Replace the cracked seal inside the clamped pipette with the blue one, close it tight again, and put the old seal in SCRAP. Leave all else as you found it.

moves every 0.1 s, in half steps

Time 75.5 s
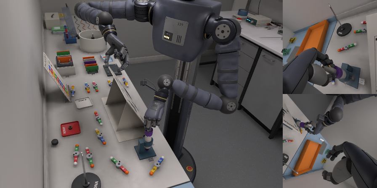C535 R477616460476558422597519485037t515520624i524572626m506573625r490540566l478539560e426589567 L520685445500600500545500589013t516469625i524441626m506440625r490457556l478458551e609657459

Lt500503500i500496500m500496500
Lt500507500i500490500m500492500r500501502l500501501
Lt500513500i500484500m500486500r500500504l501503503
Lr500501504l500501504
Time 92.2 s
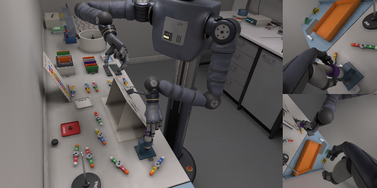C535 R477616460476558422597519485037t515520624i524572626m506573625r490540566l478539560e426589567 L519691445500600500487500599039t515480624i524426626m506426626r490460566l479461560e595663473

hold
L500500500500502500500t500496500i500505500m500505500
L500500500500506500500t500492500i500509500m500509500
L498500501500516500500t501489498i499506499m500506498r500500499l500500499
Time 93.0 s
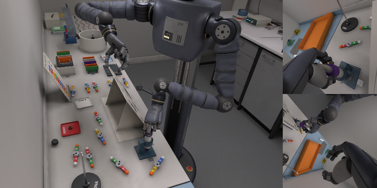C535 R477616460476557422597519485037t515520624i524572626m506573625r490540566l478539560e426589567 L520691445501600500541500591027t515474624i524432625m505432625r490460562l478461557e607660464

L501498497501610502500t505460482l501499498
L499498498501610502500r500500497l501499498e572426402
L498498501501610502500i496521493m499520492l500500498
L498500501501608502500t504461483i496520493m499519492r500499497l500500498
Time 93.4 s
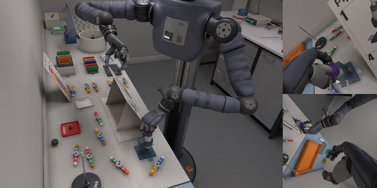C535 R477616460476558422597520485037t515520624i524572626m506573625r490540566l478539560e426589567 L520691445501600500595499532027t515474624i524432625m506431625r490460559l479460554e621645443

L498500501501606502500t504464485i497519494m499518493l500500498
L500498500503598501500t504465486i498518494r500499498l500499498
L500498500503590501500t504466486m499517493r500499498l500499498e470434433
L500498500501588502500t504467487i497517494
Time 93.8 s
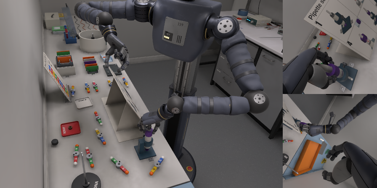C535 R477616460476558422597519485037t515520624i524572626m506573625r490540566l478539560e426589567 L520691445501600500593499462027t515474624i525432625m506431625r490458557l478459552e619629427

L500498500501588502500r499499499l500499499
L498498501500590500500m500516494r499499499
L498498501500596500500
L498498501502606499500t504466486i497518494m500517493
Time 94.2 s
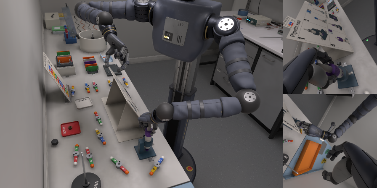C535 R477616460476558422597520485037t515520624i524572626m506573625r490540566l478539560e426589567 L520691445500600499547500412027t515474624i524431625m506431625r490457556l478458551e607625421

L499498503502610499500
L499498503502612499500
L499498503500612500500t503465486i497519494m500518493e397486504
L499498503500610500500e398474503
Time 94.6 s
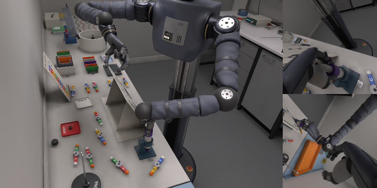C535 R477616460476558422597520485037t515520624i524572626m506573625r490540566l478539560e426589567 L519691445499600500468500405027t516474624i523431625m505432625r490457556l478458551e586624421

L501498502499610498500
L501498502499612498500
L501498502499612498500e429478516
L501498502499610498500e433458508
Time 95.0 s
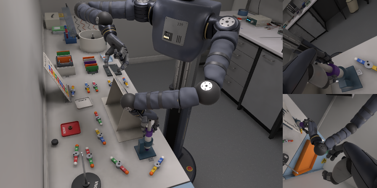C535 R477616460476558422597519485037t515520624i524572626m506573625r490540566l478539560e426589567 L519691445499600500409500460027t516474624i523431625m505432625r490457556l478458551e568619423

L501498502499610498500e443452504
L501496502499604498500
L503496501500568500500
L503496501500526500500
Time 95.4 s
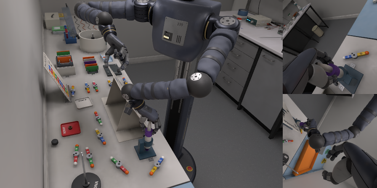C535 R477616460476558422597519485037t515520624i524572626m506573625r490540566l478539560e426589567 L519691445500600500402500520027t516474624i523431625m505432625r490457556l478458551e560612424

Lt501465486i498519494m500517493
hold
Lt500471490i499515496m500513495
L503498501500496500500t500489497i499506498m501505498
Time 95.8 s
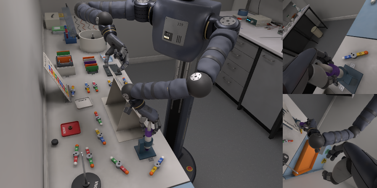C535 R477616460476558422597519485037t515520624i524572626m506573625r490540566l478539560e426589567 L519691445500600500402500520028t515475624i524432625m505432625r490457556l478458551e559611424

L503498501500494500500t501501500i499499500m500499500
L501498502500486500500t501502500i499497500m500498500
L500500500500474500500t501502500i499496500m500497500
L500500500500442500500t501503500i500496500m500496500
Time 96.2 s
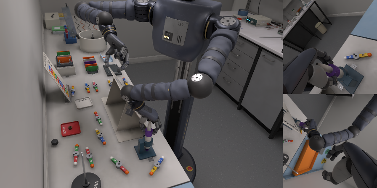C535 R477616460476558422597519485037t515520624i524572626m506573625r490540566l478539560e426589567 L519691445500600500400500504034t515478624i523428625m505429625r490457556l478458551e560612424

L500500500500410500500t501505500i500495500m500496500r500502503l500500502e529518493
L500500500500394500500t500503500i501499500m501498500r500502506l501502505
L502500499501390502500t499501500r500501504l501503505
L503500501501390502500t499499500r500501507l501502505e570518482
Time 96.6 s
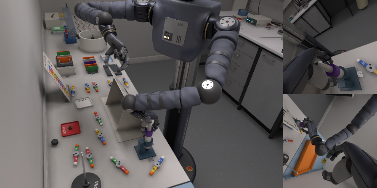C535 R477616460476558422597519485037t515520624i524572626m506573625r490540566l478539560e426589567 L519691445500600500427500432040t515481624i524426625m506426625r490459561l478460556e569617422

L502500499500392500500l500500503
L500500500500392500500l500500502
L501500502501390502500r500500502l500500502e598512485
L501500502501390502500
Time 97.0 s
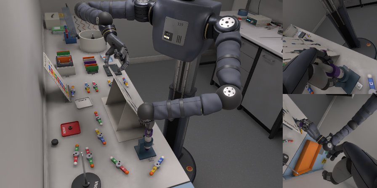C535 R477616460476558422597519485037t515520624i524572626m506573625r490540566l478539560e426589567 L519691445501600500500500400039t515481624i524426625m506426625r490460565l478461559e587620419

L502500499498392501500
L502500499498394501500
L501500502499396503500
L501500504499400503500e582510518
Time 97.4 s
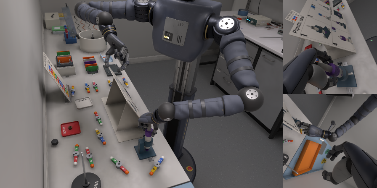C535 R477616460476558422597519485037t515520624i524572626m506573625r490540566l478539560e426589567 L520692445501600500571499429039t515480624i524426625m506426625r490460566l478461559e607621419

L499498506499406503500e573538538
L499498506501408502500e565568562
L499500503500408500500e552590586
L500500500497404499500e535590592
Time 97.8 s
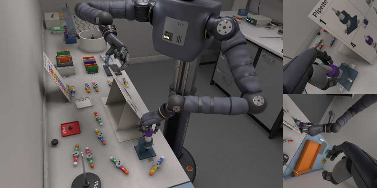C535 R477616460476558422597519485037t515520624i524572626m506573625r490540566l478539560e426589567 L520691445501600501600499491039t515480624i524426625m506426625r490460566l478461559e621633431

L500500500497398499500
L498500501497392499500
L497500499497390499500
L497498499497388499500
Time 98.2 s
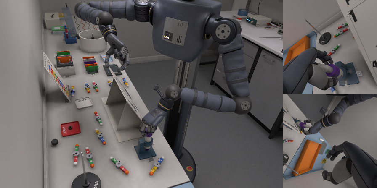C535 R477616460476558422597519485037t515520624i524572626m506573625r490540566l478539560e426589567 L520692445500600502576499565039t515480624i524426625m506426625r490460566l478461559e620651451

L498498501497388499500
L499500503496390498500
L499498503498390497500e399534579
L499498503499400498500
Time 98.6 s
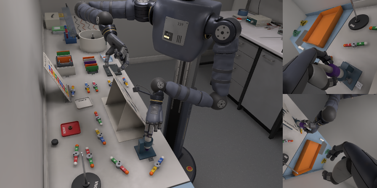C535 R477616460476557422597520485037t515520624i524572626m506573625r490540566l478539560e426589567 L520691445499600501505499600039t515480624i524426625m506426625r490460566l478461559e603662472

L498498501499440498500
L499498503499480498500
hold
L501498502499500498500
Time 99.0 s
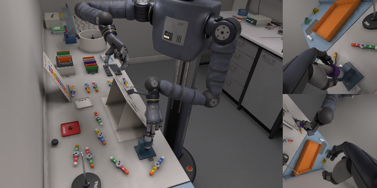C535 R477616460476558422597519485037t515520624i524572626m506573625r490540566l478539560e426589567 L520691445500600500487500599039t515480624i524426625m506426625r490460566l478461559e595663477

hold
L498500501
hold
Lt500499500i500501500m500501500
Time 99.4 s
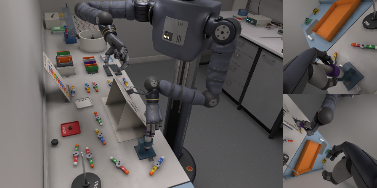C535 R477616460476558422597519485037t515520624i524572626m506573625r490540566l478539560e426589567 L519691445500600500487500599039t515480624i524426625m506426625r490460566l478461559e595663477

L502500499500502500500t500491500i500509500m500510500
L502500499500504500500t500494499i500503500m500503499l501500500
L500500500500510500500t501480495i499509498m500509497r500499498l501500498e510498486
L500500500500520500500t503466487i498514495m499514493r500500497
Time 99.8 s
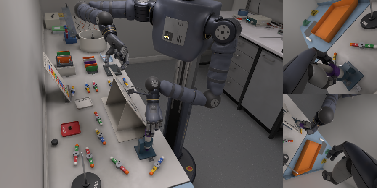C535 R477616460476558422597519485037t515520624i524572626m506573625r490540566l478539560e426589567 L520691445500600500493500600030t515476624i524431625m506431625r490460565l479460558e596663476

L499500498500546500500t504459482i497520493m499519491l501500497
L501498497501578502500m499519492r500500497
L501498497501598502500t504460482i498520493m500520492r500500497l501500498e591468420
L501498497500604500500l500500498
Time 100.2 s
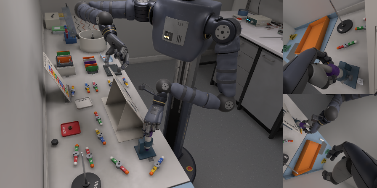C535 R477616460476557422597519485037t515520624i524572626m506573625r490540566l478539560e426589567 L520692445501600500549500587028t515474624i524431625m506431624r490460561l479460556e609660465

L501498497500606500500r500500497l500500498
L499498498501606502500i497520494l500500498e565428399
L499498498501588502500
L499498498501560502500r500499498l500499498
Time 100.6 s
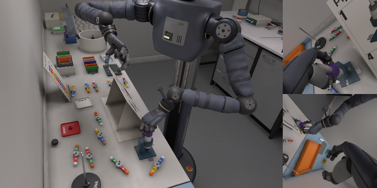C535 R477616460476558422597519485037t515520624i524572626m506573625r490540566l478539560e426589567 L520692445501600500593499536028t515474624i524432625m507431625r490460559l479460553e622647446

L499498498501542502500
L499498498501536502500
L499498498501534502500t504461483m499519492r500499498l500499499
L499498498501534502500t504465486i497517494m499517493l500499499
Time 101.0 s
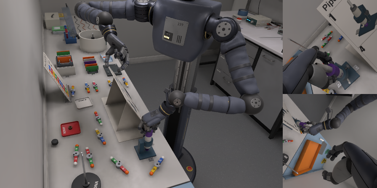C535 R477616460476558422597519485037t515520624i524572626m506573625r490540566l478539560e426589567 L520692445500600500600500510028t515474624i524432625m507431625r490459557l478459552e623640439

L500500500500494500500t504462484i497519494m499519493r500499499
Lr500498499
hold
hold
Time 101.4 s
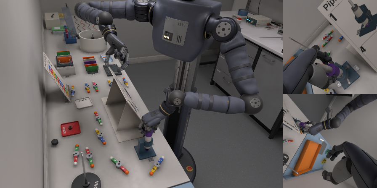C535 R477616460476557422597519485037t515520624i524572626m506573625r490540566l478539560e426589567 L520692445500600500599500515028t515474624i524432625m507431625r490457556l478458551e623641439

hold
L499500498500502500500t504466486i497517494m499518493l500499499
L499500498500506500500t503473491i498513496m499514495r499499499
L499498498500514500500
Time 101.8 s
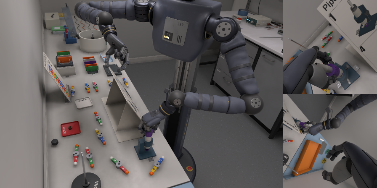C535 R477616460476558422597519485037t515520624i524572626m506573625r490540566l478539560e426589567 L520691445500600500599500512028t515475624i524432625m506431625r490457555l478457550e623640439

L499498498500526500500t503474491m499513495
L499500498500554500500
L499500498500578500500t503469489i498515496m500515495
L497498499502590499500t503464485i497517494m500517493r500500501l501501501e455430429
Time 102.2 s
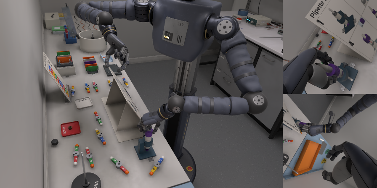C535 R477616460476557422597520485037t515520624i524572626m506573625r490540566l478539560e426589567 L520692445500600500595499468028t516475624i524432625m506431625r489456555l478457550e621633431

L499498498502592499500t503460482i497520493m499519492e444436437
L499500498502594499500
L499498498500600500500
L499498498501604502500
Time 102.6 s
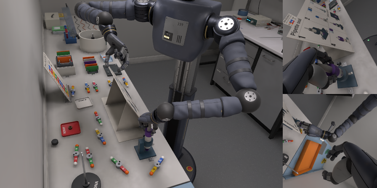C535 R477616460476558422597520485037t515520624i524572626m506573625r490540566l478539560e426589567 L520692445500600499550499414028t516474624i524431625m505431625r490456556l478458551e607625421

L497498499503606501500
L498498501502608499500
L498498501499608498500e396486499
L498498501499608498500
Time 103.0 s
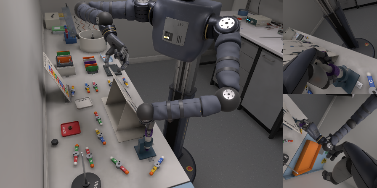C535 R477616460476558422597520485037t515520624i524572626m506573625r490540566l478539560e426589567 L520692445500600500474500403028t516474624i524431625m505431625r490456556l478458551e587624421

L498498501499608498500
L501498502500606500500e415480513
L501498502500606500500
L499498503499608498500e434474513
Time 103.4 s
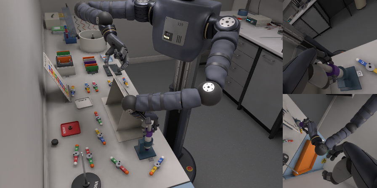C535 R477616460476558422597519485037t515520624i524572626m506573625r490540566l478539560e426589567 L519692445499600501413500450028t517474624i524431625m505432625r490456556l478458551e570620423

L501498502499606498500t501467487i498517495m501516494r500500499l500500499e438460508
L500498500499598498500t499469488i498517495m501515494
L502498499499580498500t497464485i498519494m501516494
L501498497499554498500t497461483i497521493m501517493
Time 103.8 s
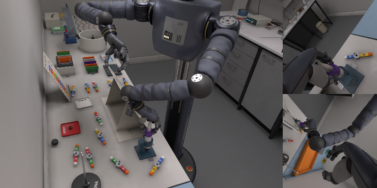C535 R477616460476557422597519485037t515520624i524572626m506573625r490540566l478539560e426589567 L519692446500600500401500513027t521474624i524431625m505433625r490457555l478458550e560613425

L501498494500526500500t495462483m501516493
L501498494
Lt493463483
hold
L500500500500500500500t492463483m501515493
